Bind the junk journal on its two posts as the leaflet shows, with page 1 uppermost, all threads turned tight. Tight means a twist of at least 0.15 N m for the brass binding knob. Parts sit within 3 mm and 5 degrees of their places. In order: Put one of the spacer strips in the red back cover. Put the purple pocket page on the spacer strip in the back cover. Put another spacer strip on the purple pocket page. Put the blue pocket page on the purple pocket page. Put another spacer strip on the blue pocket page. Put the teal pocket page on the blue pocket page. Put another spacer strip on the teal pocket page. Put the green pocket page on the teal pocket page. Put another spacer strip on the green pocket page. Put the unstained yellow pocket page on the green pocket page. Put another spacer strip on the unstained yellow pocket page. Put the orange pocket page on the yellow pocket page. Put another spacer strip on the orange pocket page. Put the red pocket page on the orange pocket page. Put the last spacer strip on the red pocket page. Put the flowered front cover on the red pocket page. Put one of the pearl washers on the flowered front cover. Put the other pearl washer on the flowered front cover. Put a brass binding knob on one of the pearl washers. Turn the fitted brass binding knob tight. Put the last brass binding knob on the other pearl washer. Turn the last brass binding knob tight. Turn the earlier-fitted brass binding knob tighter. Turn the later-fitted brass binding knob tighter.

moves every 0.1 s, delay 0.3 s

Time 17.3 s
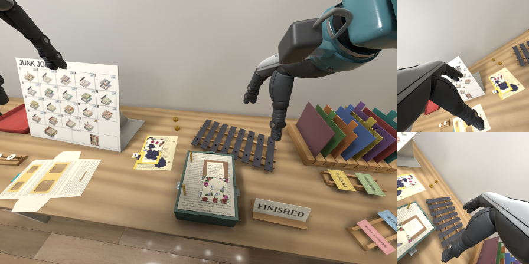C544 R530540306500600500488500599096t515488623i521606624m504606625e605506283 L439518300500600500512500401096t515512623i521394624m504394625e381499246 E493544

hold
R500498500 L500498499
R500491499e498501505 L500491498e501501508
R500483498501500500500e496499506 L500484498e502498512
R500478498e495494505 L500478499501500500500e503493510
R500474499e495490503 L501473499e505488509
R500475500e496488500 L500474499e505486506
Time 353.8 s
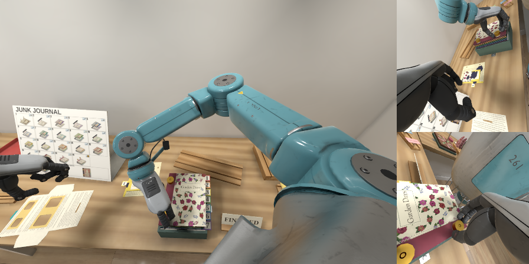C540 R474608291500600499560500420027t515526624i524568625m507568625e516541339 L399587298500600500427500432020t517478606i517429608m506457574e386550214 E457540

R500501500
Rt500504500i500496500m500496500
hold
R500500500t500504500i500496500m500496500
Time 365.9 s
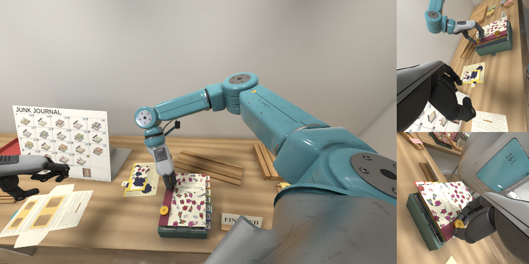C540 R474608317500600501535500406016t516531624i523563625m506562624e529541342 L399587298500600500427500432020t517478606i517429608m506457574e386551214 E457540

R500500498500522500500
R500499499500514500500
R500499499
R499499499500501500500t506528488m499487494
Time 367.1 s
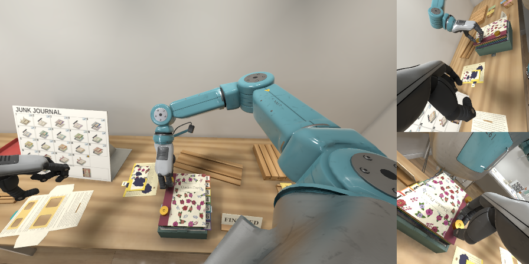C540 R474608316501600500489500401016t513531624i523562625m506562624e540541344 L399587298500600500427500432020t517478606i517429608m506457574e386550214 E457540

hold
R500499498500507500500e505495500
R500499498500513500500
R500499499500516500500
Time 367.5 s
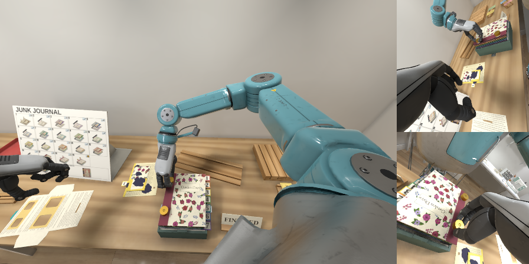C540 R474608317500600500475500403016t514531624i523562625m506562624e544541344 L399587298500600500427500432020t517478606i517429608m506457574e386551214 E457540

R500500499500515500500
R500499499500510500500
hold
hold
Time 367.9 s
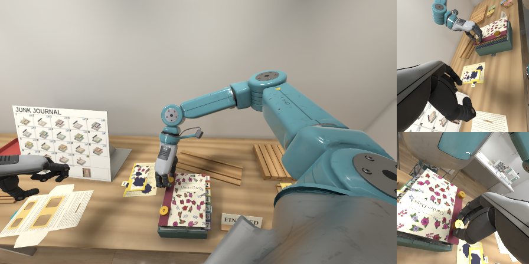C540 R474608316501600500460500408016t514531624i523562625m506562624e548540344 L399587298500600500427500432020t517478606i517429608m506457574e386551214 E457540

hold
R500500499500506500500
R500500499500513500500
R500499498500515500500
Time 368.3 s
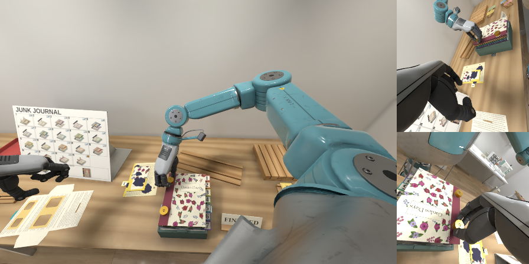C540 R474608316501600500452500412016t514531624i523562625m506562624e550540343 L399587298500600500427500432020t517478606i517429608m506457574e386551214 E457540

R500499498500514500500
R500499499500509500500
R500499499500504500500t508529488
hold
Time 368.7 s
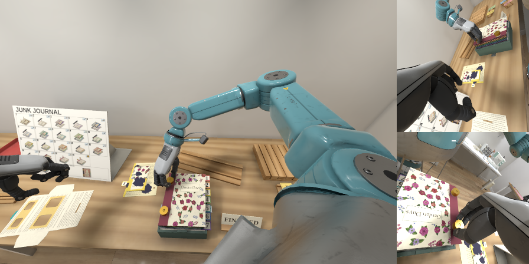C540 R474608316501600500440500420016t514531624i523562625m506562624e553539343 L399587298500600500427500432020t517478606i517429608m506457574e386551214 E457540

hold
hold
R500500498500506500500e502494500
R500500498501512500500
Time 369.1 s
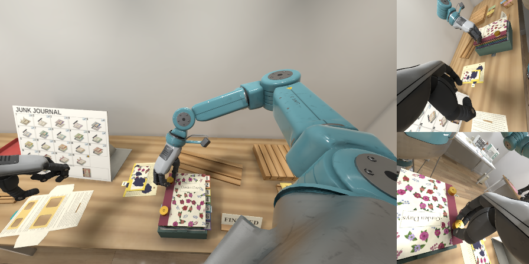C540 R474608317500600500433500425016t515531624i523562625m506562624e555539343 L399587298500600500427500432020t517478606i517429608m506457574e386551214 E457540

R500499498500515500500
R500499498500514500500
R500499498500509500500
hold
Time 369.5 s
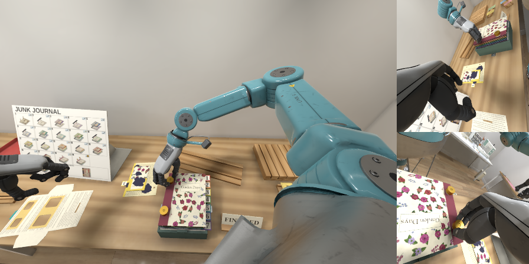C540 R474608316500600500427501431016t515531624i523562625m506562624e557537342 L400587298500600500427500431020t517478606i517429608m506457574e386550214 E457540

hold
R500500499500510500500
R500500499500519500500
R500499499500515500500
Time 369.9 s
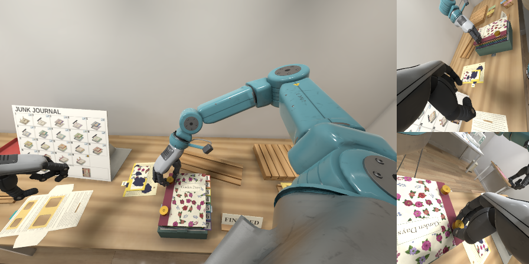C540 R474608316500600500419500442016t515531624i523562625m506562624e559536342 L400587298500600500427500431020t517478606i517429608m506457574e386550214 E457540

hold
hold
hold
R500499499501510500500
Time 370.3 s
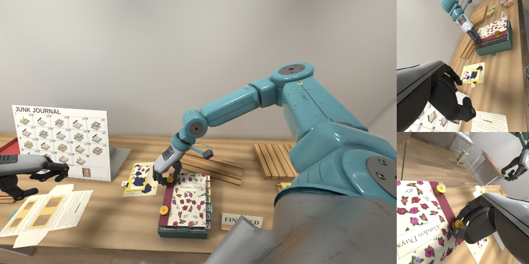C540 R474608316500600500410500457016t514531624i523562625m506562624e561535342 L400587298500600500427500432020t517478606i517429608m506457574e386550214 E457540

R500499499501519500500
R499499499500515500500
hold
hold
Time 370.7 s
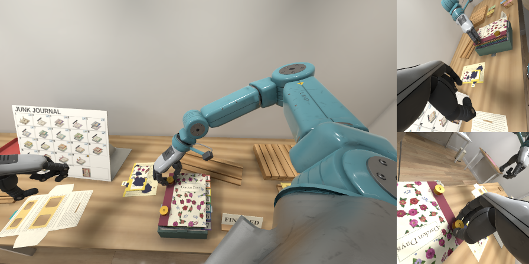C540 R475608316501600500407501463016t514531624i523562625m506562624e562535341 L400587298500600500427500432020t517478606i517429608m506457574e386550214 E457540

hold
R500499499500511500500
R500499499500520500500
R500499499501515500500
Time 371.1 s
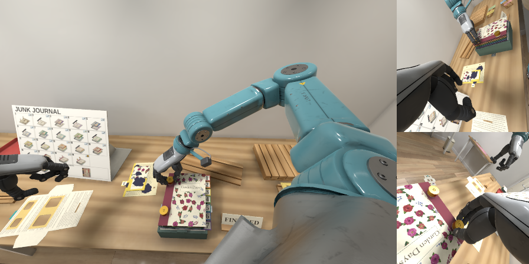C540 R474608316501600500403501475016t514531624i523562625m506562624e562535341 L400587298500600500427500432020t517478606i517429608m506457574e386550214 E457540

hold
R499499499500501500500t508528488m499486493
hold
R500499499500502500500
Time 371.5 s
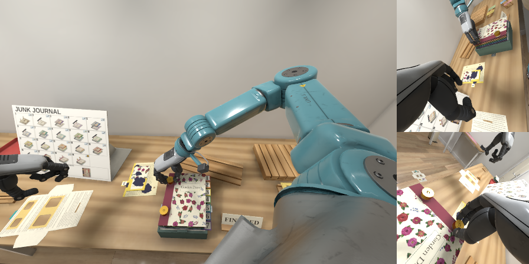C540 R475608316501600500400501493016t514531624i523562625m506562624e563537341 L400587298500600500427500432020t517478606i517429608m506457574e386550214 E457540

R500500499500509500500
R499499499500516500500
R499499499500512500500
R499499499501505500500
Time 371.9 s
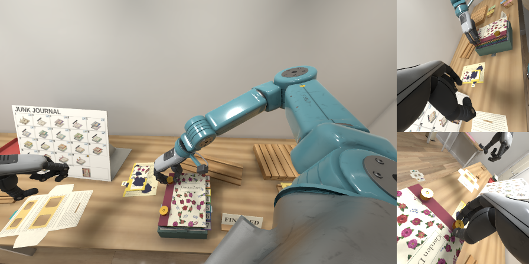C540 R475608316500600500400500495016t514531624i523562625m506562624e564537341 L400587298500600500427500432020t517478606i517429608m506457574e386550214 E457540

hold
hold
R500499499500509500500e497498501
R499499499500516500500
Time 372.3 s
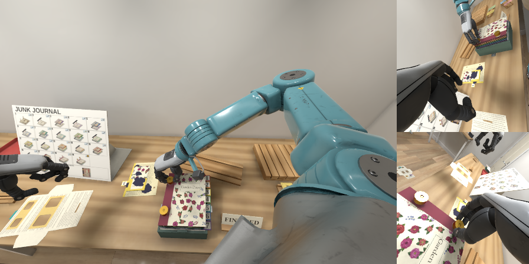C540 R474608316500600500401500510016t515531624i523562625m506562624e563539341 L400587298500600500427500432020t517478606i517429608m506457574e386550214 E457540

R499499499500512500500
hold
hold
hold
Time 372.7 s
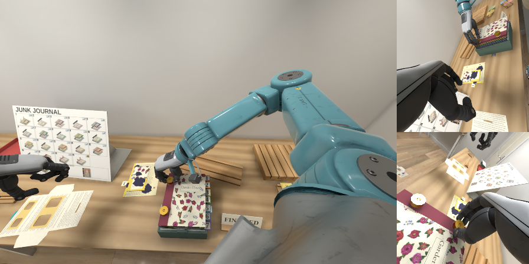C540 R474608316500600500402500522016t515531624i523562625m506562624e561539342 L399587298500600500427500432020t517478606i517429608m506457574e386550214 E457540

R499499499500507500500
R499499499500512500500
R499499499501509500500
hold
